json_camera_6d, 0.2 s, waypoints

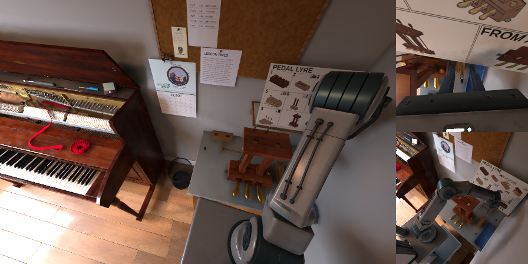R 558 16 714, 0 52 85, 100 -4 2, 29. Base. Camera 920, 0 -65 -76
{"arm": {"position": [0.558, 0.016, 0.714], "rotation": [-0.042, -0.853, 0.520, 0.999, -0.037, 0.020], "gripper": 0.029}, "base": [0.000, 0.000, 0.000]}

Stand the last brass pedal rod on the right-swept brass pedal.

{"arm": {"position": [0.558, 0.016, 0.714], "rotation": [-0.042, -0.853, 0.519, 0.999, -0.037, 0.020], "gripper": 0.003}, "base": [0.000, 0.000, 0.000]}
